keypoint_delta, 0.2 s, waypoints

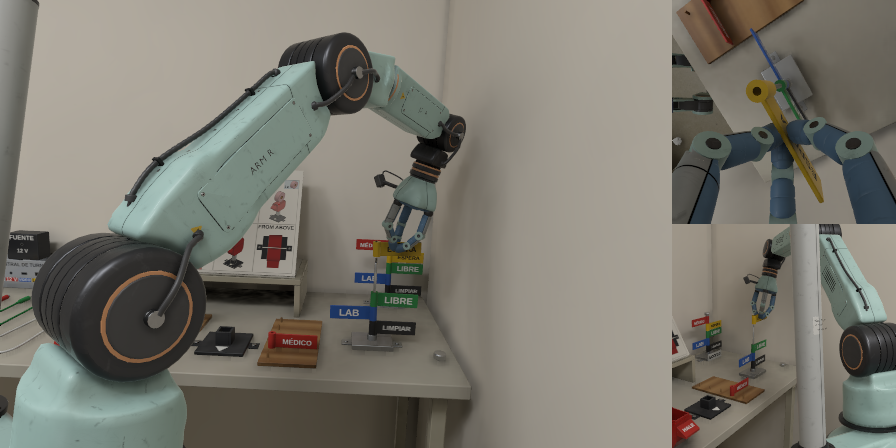R 137 180 873, -28 96 6, 85 22 48, 0, tips 0 -7 145, 9 5 146, -5 1 145. Base. Camera 407, 1 16 99, 100 -4 0

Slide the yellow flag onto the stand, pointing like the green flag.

R501505501481495491516504510t500519488i473485479m525487479 B500500500
